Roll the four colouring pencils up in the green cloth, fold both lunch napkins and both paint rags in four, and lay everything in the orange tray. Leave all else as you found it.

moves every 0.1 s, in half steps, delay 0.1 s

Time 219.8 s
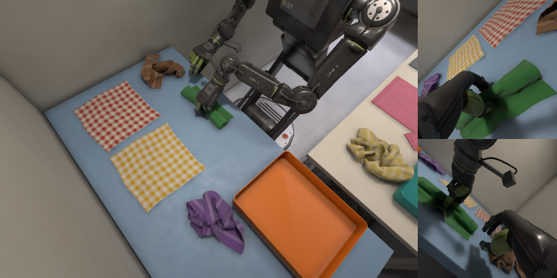C562 R499693437457582463450444434021t515529625i524565625m506564625r490540566l479539559e560667541 L509702397502600502576497565018t515468623i524434625m506435625r490458560l478459554e596661378

hold
hold
hold
hold
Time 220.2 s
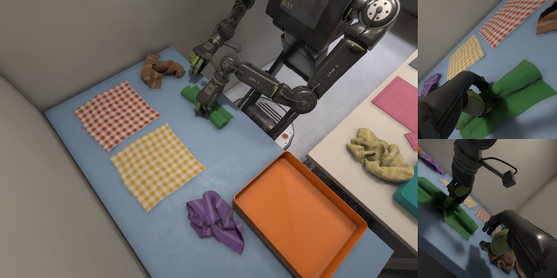C562 R499693437457582463450444434021t515529625i524565625m506564625r490540566l479539559e560667541 L509702397502600502576497565018t515468623i524434625m506435625r490458560l478459554e596661378

L503498500i500503499
L503496500
L503490500t500496499m500503499
L503486500500500503500t500495499
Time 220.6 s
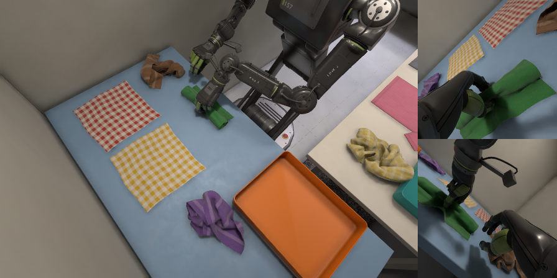C562 R499693437457582463450444434021t515529625i524565625m506564625r490540566l479539559e560667541 L509701397503600502576497565017t515467623i524435625m506436625r490458560l478459554e596661378

L502484499t501495499i499502500m500503499r500500499l501500499
L502484499498500501500t501495499i499502500r500499498
L502482499t501495499i499503500m500503500l500499498
L503482500r500499498
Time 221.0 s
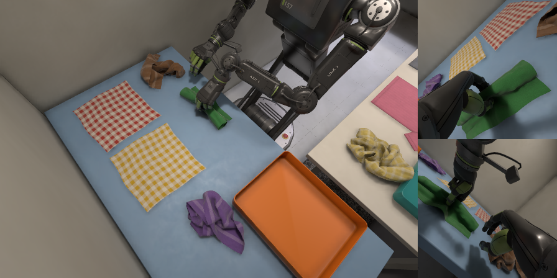C562 R499693437457582463450444434021t515529625i524565625m506564625r490540566l479539559e560667541 L509699397502600502576498565009t516462622i523438624m506439624r490458559l479459553e596661378

L503484500498500501500t500496499i500503499m500503499
L503484500t500495499i500504499m500503499r500500498l500500499
L503484500
L501484502m499503499
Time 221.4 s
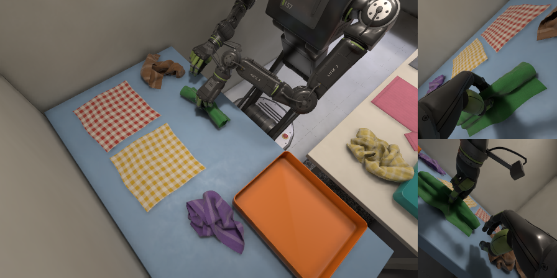C562 R499693437457582463450444434021t515529625i524565625m506564625r490540566l479539559e560667541 L509695397501600501576499565007t516461623i523439624m507440624r490457557l478458551e595660378

L500484500500500503500i500503499m499504499e495492494
L502484499t500494498
L504488499i500504499
L503490500
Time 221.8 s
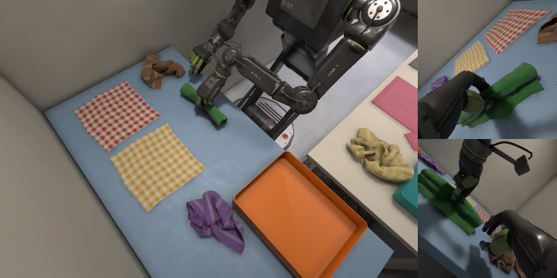C562 R499693437457582463450444434021t515529625i524565625m506564625r490540566l479539559e560667541 L509692397500600500576500565006t515461623i523440624m506441624r490457556l478458551e595659376

Lm500504499
hold
hold
Lt501493498
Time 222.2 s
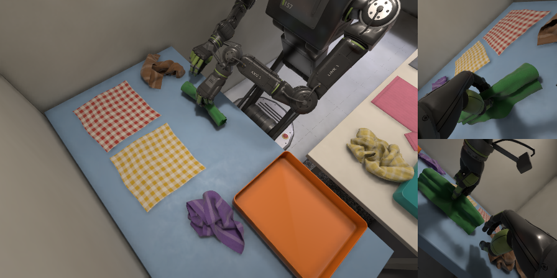C562 R499693437457582463450444434021t515529625i524565625m506564625r490540566l479539559e560667541 L509691397500600500576500565005t515461623i524441624m506441625r490457556l478458551e594659376

hold
hold
Li499504499m500504498
hold
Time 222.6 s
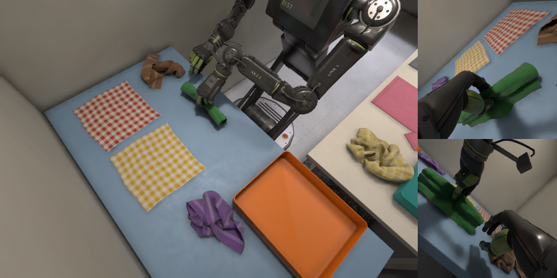C562 R499693437457582463450444434021t515529625i524565625m506564625r490540566l479539559e560667541 L509691397500600500576500565005t515461623i524441624m506441625r490457556l478458551e594659376

hold
hold
hold
hold
hold
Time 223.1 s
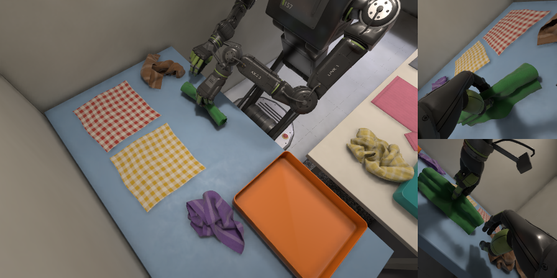C562 R499693437457582463450444434021t515529625i524565625m506564625r490540566l479539559e560667541 L509691397500600500576500565005t515461623i523441625m506441624r490457556l478458551e594659376

L503496497
L505490496498500501500
L506482492
L507472486498500501500
L509464482497500503500
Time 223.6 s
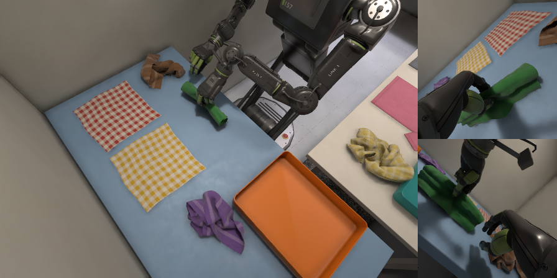C562 R499693437457582463450444434021t515529625i524565625m506564625r490540566l479539559e560667541 L509689396499600500576501565005t515461623i523441625m506441624r490457556l478458551e595658376

L510464481
L510464481498500504500
L511466478
L513468474498500501500
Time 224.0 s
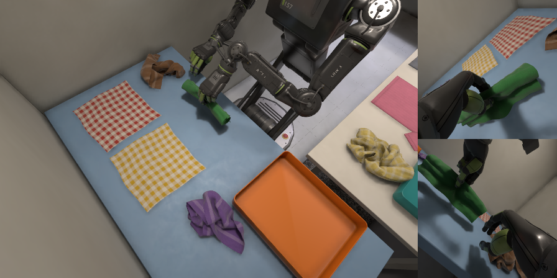C562 R499693437457582463450444434021t515529625i524565625m506564625r490540566l479539559e560667541 L511681392497600498576504565005t515461623i523441625m506441624r490457556l478458551e596657372

L514474470498500501500
L516478466498500501500
L520482455497500503500e526490468
L525484448497500505500e535490464
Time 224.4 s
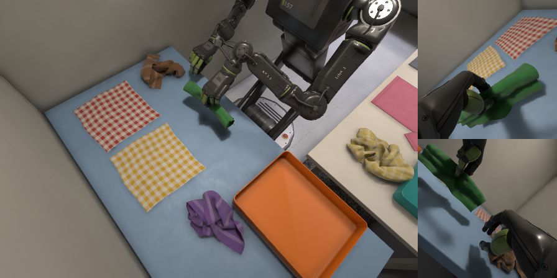C562 R499693437457582463450444434021t515529625i524565625m506564625r490540566l479539559e560667541 L514676385496600497576505565005t515461623i523441625m506441624r490457556l478458551e598655368

L527488442497500505500e541494464
L527490439495500504500e543494467
L527490439497500503500e544492469
L529490440498500504500e544490469
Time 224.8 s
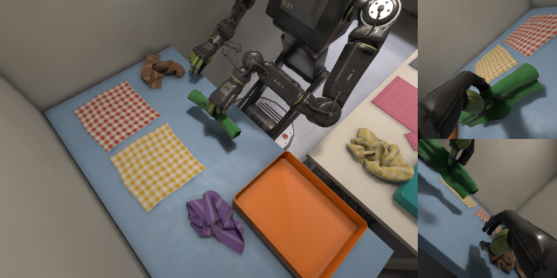C562 R499693437457582463450444434021t515529625i524565625m506564625r490540566l479539559e560667541 L519674371493600494576510564005t515461623i523441625m506441624r490457556l478458551e607653360

L529492440498498504500
L527492439497498503500
L527490439497500503500
L529490440498500504500
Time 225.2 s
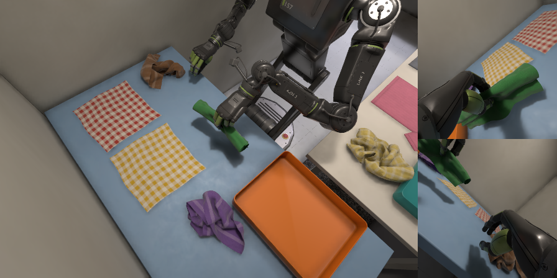C562 R499693437457582463450444434021t515529625i524565625m506564625r490540566l479539559e560667541 L525673358490599492575513565005t515461623i523441625m506441624r490457556l478458551e616651354

L529490440495500504500
L527490439
L527492439497500503500e545480479
L529494440498500504500
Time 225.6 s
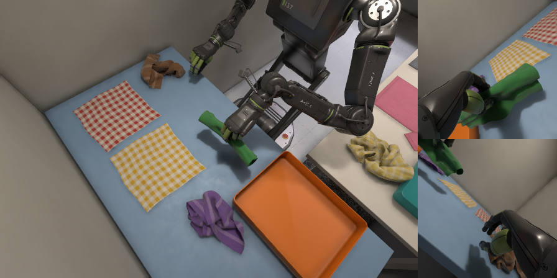C562 R499693437457582463450444434021t515529625i524565625m506564625r490540566l479539559e560667541 L530671344488599490575516564005t515461623i523441625m506441624r490457556l478458551e626648349

L530494442497500505500
L533496442497500505500
L533498442495500504500
L533498442495500504500
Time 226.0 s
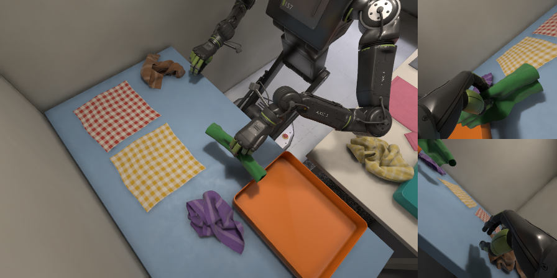C562 R499693437457582463450444434021t515529625i524565625m506564625r490540566l479539559e560667541 L537670331485598487574520564005t515461623i523441625m506441624r490457556l478458551e637645346

L534500444498500504500
L534500444498500504500
L533498442495500504500
L533498442495500504500
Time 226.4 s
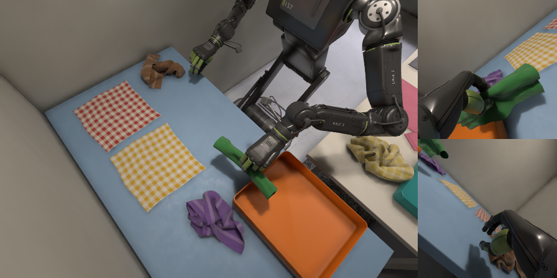C562 R499693437457582463450444434021t515529625i524565625m506564625r490540566l479539559e560667541 L544671317482597485574523563005t515461623i523441625m506441624r490457556l478458551e646641345

L532500445497500505500e535476495
L532498445497498505500
L533498442495500504500
L532500445495500504500
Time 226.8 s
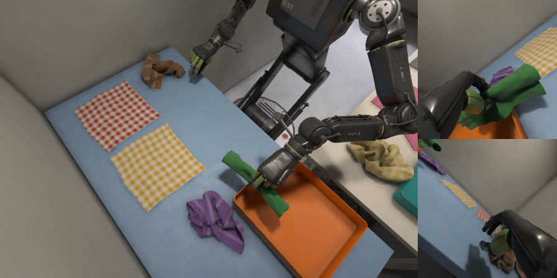C562 R499693437457582463450444434021t515529625i524565625m506564625r490540566l479539559e560667541 L551671304479596482573528563005t515461623i523441625m506441624r490457556l478458551e653636344

L532498445
L532498445497500503500
L533498442495500504500
L531500443497500505500
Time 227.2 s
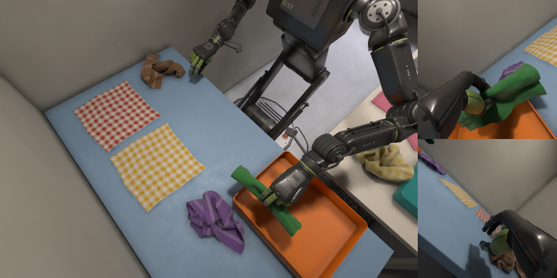C562 R500693437457582463450444434021t515529625i524565625m506564625r490540566l479539559e560667541 L558671291476595480572531562005t515461623i523441625m506441624r490457556l478458551e658633343

L532498445497500505500
L532498445495500504500
L531502449494500505500
L526504456494500505500
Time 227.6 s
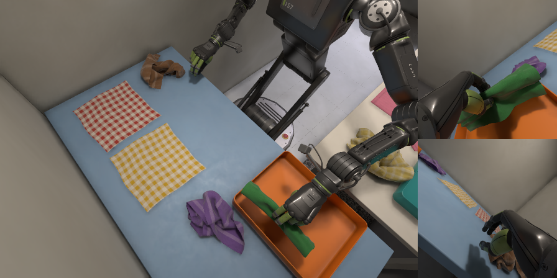C562 R500693437457582463450444434021t515529625i524565625m506564625r490540566l479539559e560667541 L565672278473594477571535561005t515461623i523441625m506441624r490457556l478458551e660630343

L521510465495500504500
L514512473
L509520482498500501500
L507524486
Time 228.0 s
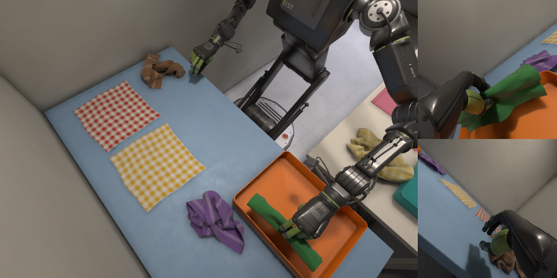C562 R500693437457582463450444434021t515529625i524565625m506564625r490540566l479539559e560667541 L569675270471592475570539560005t515461623i523441625m506441624r490457556l478458551e660630343

L504528492498498501500
R500498503498500501500 L502528496
L500530500497500503500
L498530501
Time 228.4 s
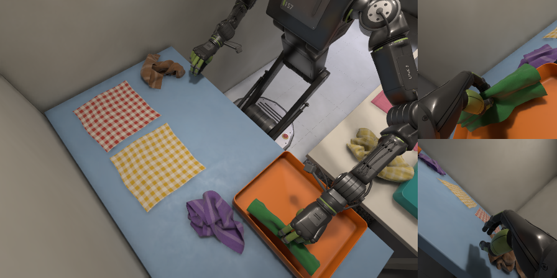C562 R500693437456582462450443434021t515529625i524565625m506564625r490540566l479539559e561667541 L570681268470592474569540560005t515461623i523441625m506441624r490457556l478458551e658632343

L498530501498500501500
L498530501500500503500
L500524503
L501516502498500501500
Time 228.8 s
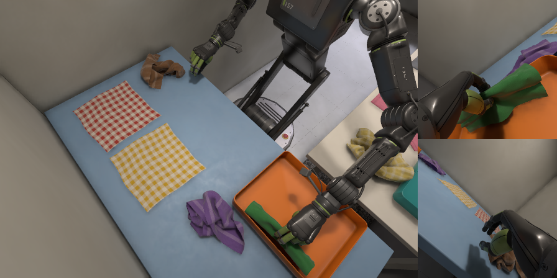C562 R500693437456582462450443434021t515529625i524565625m506564625r490540566l479539559e561667541 L570689268468591473569542559005t515461623i523441625m506441624r490457556l478458551e656635344

hold
hold
hold
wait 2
L497496505
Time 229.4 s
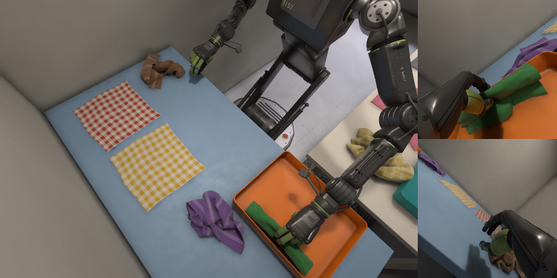C562 R500693437456582462450443434021t515529625i524565625m506564625r490540566l479539559e561667541 L570690268468591473569542559005t515461623i523441625m506441624r490457556l478458551e655636344

L497494505
hold
hold
hold
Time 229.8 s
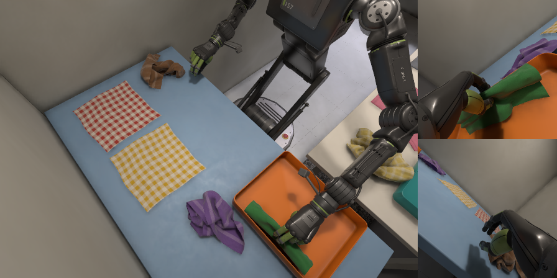C562 R500693437456582462450443434021t515529625i524565625m506564625r490540566l479539559e561667541 L569690268468591473569542559005t515461623i523441625m506441624r490457556l478458551e655636344

L512498511492500509500
L523498522486500517500
R501498502 L531500532486500517500
L534500532487500513500m500504499
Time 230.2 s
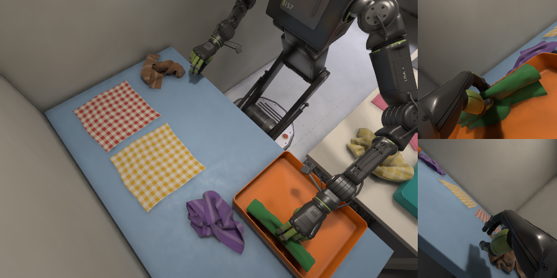C562 R499693437456582462450443434021t515529625i524565625m506564625r490540566l479539559e561667541 L572690271461586467565551556005t515461623i523441625m506441624r490457556l478458551e660638347

L534502532492500509500
L531502532494500508500
L531502532495500507500
L531502529494500505500
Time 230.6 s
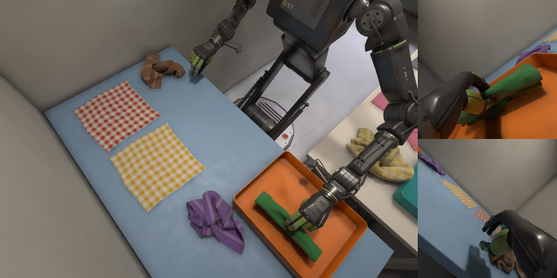C562 R500693437456582462450443434021t515529625i524565625m506564625r490540566l479539559e561667541 L579691277455580462561559553004t515461623i523441624m506442625r490457556l478458551e669645355

L520500518t501492497
hold
R498500501
L498498501t500497499i500501500m500502499r500500501l501500501
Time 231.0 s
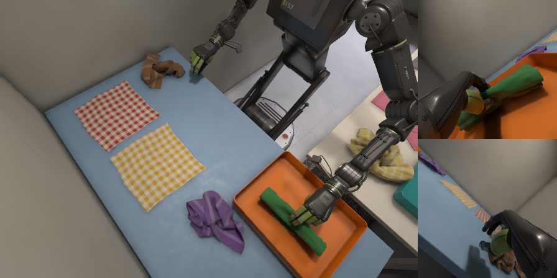C562 R500693437456582462450443434021t515529625i524565625m506564625r490540566l479539559e561667541 L583691280453579460560562551004t516461623i523441624m506442625r490457556l478458551e674647359

Lr500500502l501501502
Lt500496499i500502500m500503499
Lt500495498i500503499
Lt501493498m499504498
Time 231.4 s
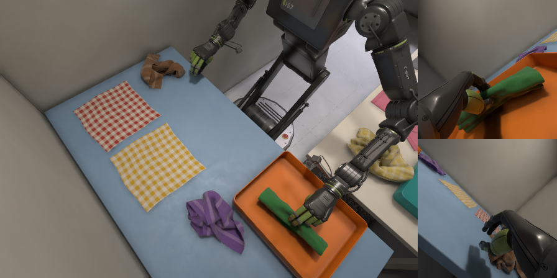C562 R500693437456582462450443434021t515529625i524565625m506564625r490540566l479539559e561667541 L583691280453579460560562551004t515461623i523441625m507442625r490458558l479459553e674647359

Lt501492498i499504499r500500499l500499499
hold
Lr500499498
Lm500504499l500500499
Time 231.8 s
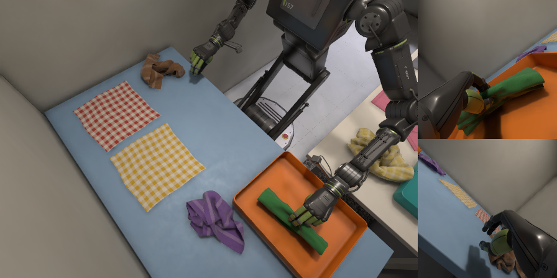C562 R500693437456582462450443434021t515529625i524565625m506564625r490540566l479539559e561667541 L583691280453579460560561551003t516460623i523442625m506443624r490458557l478458552e674647359

hold
Lt501492497m500505498
Li500505498
hold
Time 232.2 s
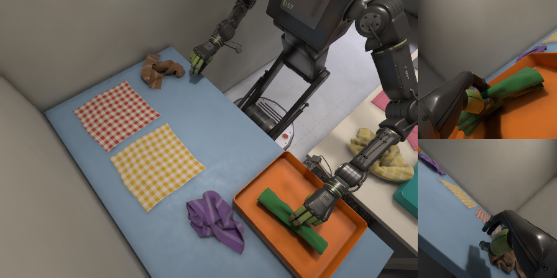C562 R500693437456582462450443434021t515529625i524565625m506564625r490540566l479539559e561667541 L583691280453579460560562551002t516460623i523442625m506443625r490457556l478458551e674647359

Lt500496499i500502499m500502499
Lr500501502l501500502
Ll501501502
L501498504502500499500t500494498i499503500m500503499
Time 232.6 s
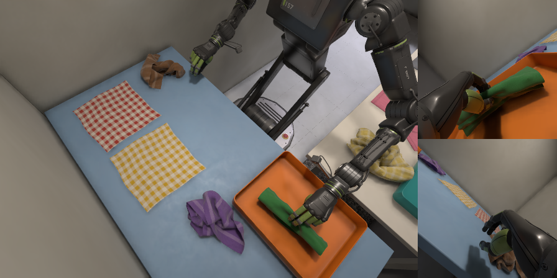C562 R500693437456582462450443434021t515529625i524565625m506564625r490540566l479539559e561667541 L583691280453579460560562551003t516461624i524442625m506443625r490457557l478459552e674647359

L509502511506500492500t500493497i499503499
L515506516513500487500t500492497i499504499m500504498r499500499l500499499
L517506517514500483500t501491497m500505498
L517508517514500483500i500504499r500499498
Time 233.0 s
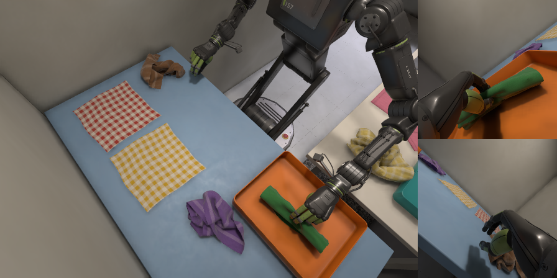C562 R500693437456582462450443434021t515529625i524565625m506564625r490540566l479539559e561667541 L586693282459584465564554555002t515460623i523443625m506443625r490458557l478459552e676646360

L517506517514500483500l500500499
L518506516514500483500
L517508517514500483500
L517508517514502483500
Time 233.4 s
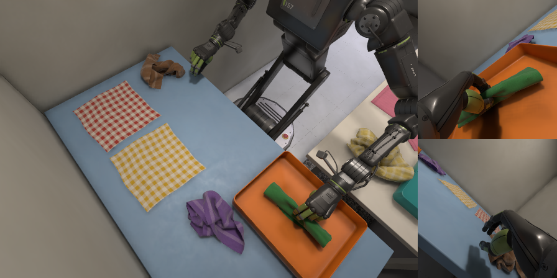C562 R500693437456582462450443434021t515529625i524565625m506564625r490540566l479539559e561667541 L590695286471592475570539560002t516460623i524443625m507443625r490457556l478459551e678642359

L515506516514502483500
L514508514514500483500t500491497
L513508515514500483500t499503501i500499500m500502500r500502504l501501504
L515508516513500484500t499502501i499500500m499500500r500503510l501502509
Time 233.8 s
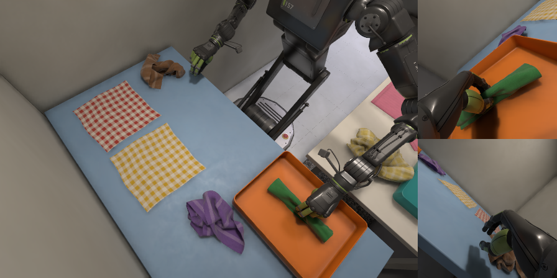C562 R500693437456582462450443434021t515529625i524565625m506564625r490540566l479539559e561667541 L594697290483597486574523563002t516460623i524443625m507443625r490457556l478459551e679637356

L517512517513500484500t500497499i499502499m499503499r500502508l501502507
L515512516511500486500t500492497i499505499m499505498r500500502l500500501
L508510509506500492500t500492498i500505499m500505498r500500497
hold
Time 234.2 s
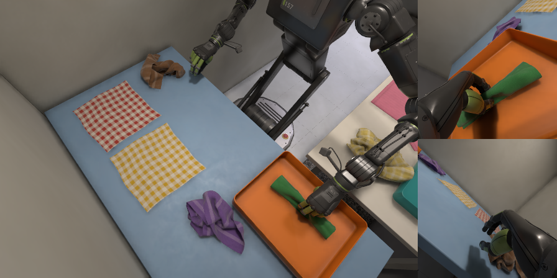C562 R500693437456582462450443434021t515529625i524565625m506564625r490540566l479539559e561667541 L597698293492599493576510565007t515463624i523441626m506442626r490459564l479460557e679634354

L503510503r500500497l500500498
Lt501493498
Li499505498r500499499l500499498
Lt501492497i499506498m500506498r499499499
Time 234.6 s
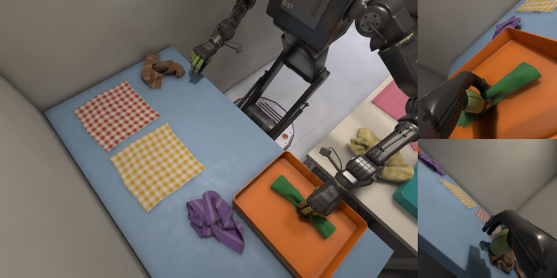C562 R500693437456582462450443434021t515529625i524565625m506564625r490540566l479539559e561667541 L598698293493600494576510565005t515462624i524441626m506441626r490460560l478460555e679634354

L501510504502500499500t501493498i499505499
hold
hold
Li499505498
hold
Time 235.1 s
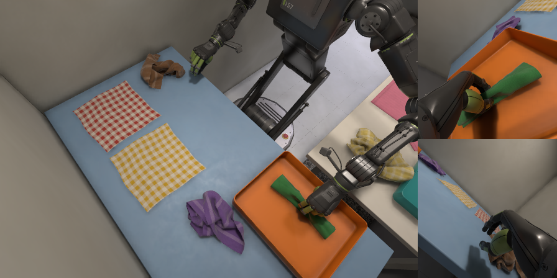C562 R500693437456582462450443434021t515529625i524565625m506564625r490540566l479539559e561667541 L598698293493600494576510565005t515461624i524441626m507441626r490459559l478459554e679634354

L501508502
L500502503
L498498501t500494498m499505498
Lt500501499i500499499m500499498r500500502l501501502
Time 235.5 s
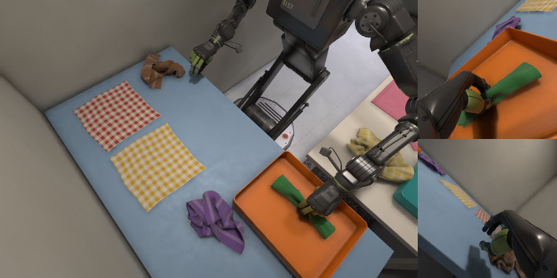C562 R500693437456582462450443434021t515529625i524565625m506564625r490540566l479539559e561667541 L598698293493600494576509565005t515462624i524442626m507442626r490459559l478459554e679633354

L499498498t500507500i500495500m500494499r501502503l501502503
L498496501t500521500i500482500m500481500r501502504l500500503
Lt500521501r500501503l500500503
Lt500513500
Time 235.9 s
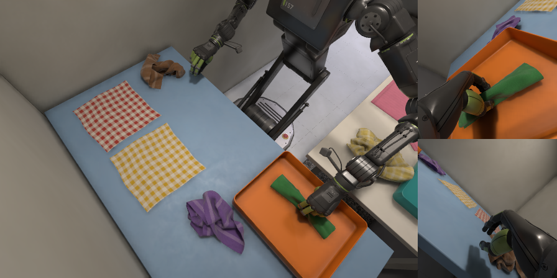C562 R500693437456582462450443434021t515529625i524565625m506564625r490540566l479539559e561667541 L598698293493600495576509565020t515470624i524435625m507435625r490460563l478461557e679633354

Lr500500502
hold
Lr500499501l501501501
Lr500499501
hold
L498496501
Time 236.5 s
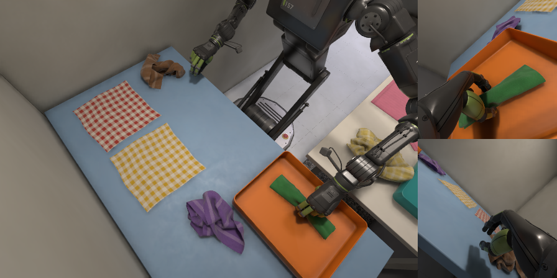C562 R500693437456582462450443434021t515529625i524565625m506564625r490540566l479539559e561667541 L598698293493600494576509565044t515483624i524424625m506423625r490460566l479461560e679633354

L498494501
L498492501
L498490501
L498486501
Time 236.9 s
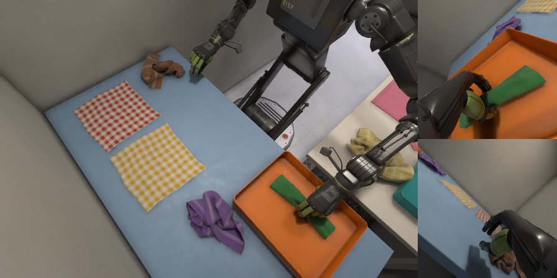C562 R500693437456582462450443434021t515529625i524565625m506564625r490540566l479539559e561667541 L597697293493600494576509565044t515483624i524424625m506423625r490460566l479461560e679633354

L498484501
hold
hold
hold
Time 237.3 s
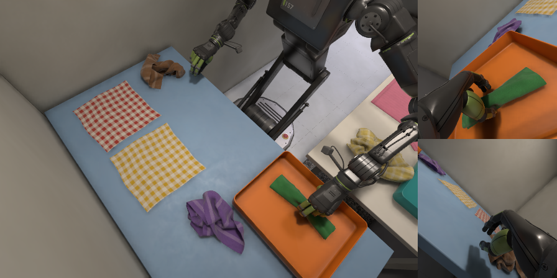C562 R500693437456582462450443434021t515529625i524565625m506564625r490540566l479539559e561667541 L597695293493600494576509565044t515483624i524424625m506423625r490460566l479461560e679632353

hold
hold
L498500501
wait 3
L500490503
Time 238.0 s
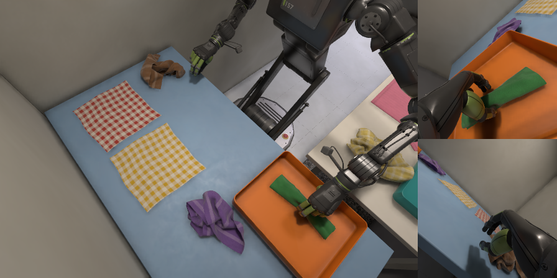C562 R500693437456582462450443434021t515529625i524565625m506564625r490540566l479539559e561667541 L597695293493600494576509565044t515483624i524424625m506423625r490460566l479461560e679632353

L500480503
L498472501
L497466503
L494462505
